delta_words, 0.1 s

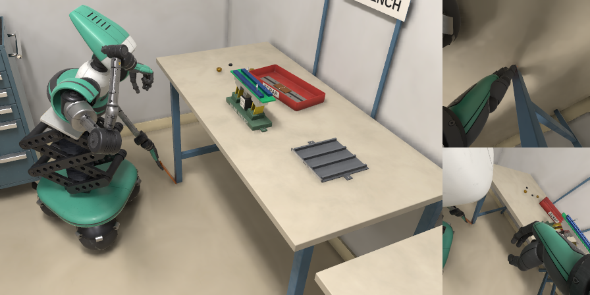R -304 788 1499, 1 100 0, 64 -1 77, 25, tips 15 27 125, 24 66 126, 6 66 126, -10 40 66, -21 39 60. L -292 1520 2044, 89 27 35, 25 -96 11, 29, tips 56 -104 74, 26 -144 97, 5 -153 102, -17 -145 97, -40 -123 85. Base. Camera 1750, 1 58 81, 100 -2 0

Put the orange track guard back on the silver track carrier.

R open 1t500499500i500499500m500499500r500500500l500500500 L left 8 down 7 near 3 tipnear 1 tipleft 1 close 1t500500500i500500500m500501501r500500500 B500500500
